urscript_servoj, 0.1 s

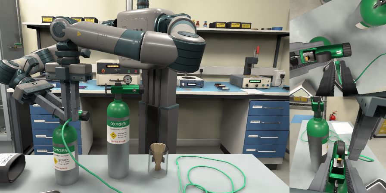R joints 66 13 -76 68 -57 68 -78, 594 144 250, -39 77 -50, 89 45 0, 33. L joints 72 37 -71 101 77 -100 89, 611 196 258, 0 -1 -100, -46 89 0, 14. Torso joints 853. Base. Camera 947 774 472, -75 -63 -22, -65 76 2
servoj([1.1544, 0.2241, -1.3210, 1.1843, -0.9978, 1.1802, -1.3575]) # right
rq_move(189) # right
servoj([1.2563, 0.6431, -1.2422, 1.7685, 1.3512, -1.7454, 1.5478]) # left
rq_move(227) # left
set_torso([0.853])
set_base([0.000, 0.000, 0.0000])

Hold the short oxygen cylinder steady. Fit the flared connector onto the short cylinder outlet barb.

servoj([1.1544, 0.2225, -1.3201, 1.1816, -0.9971, 1.1844, -1.3646]) # right
rq_move(254) # right
servoj([1.2556, 0.6437, -1.2428, 1.7759, 1.3459, -1.7462, 1.5609]) # left
rq_move(207) # left
set_base([0.000, 0.000, -0.0005])
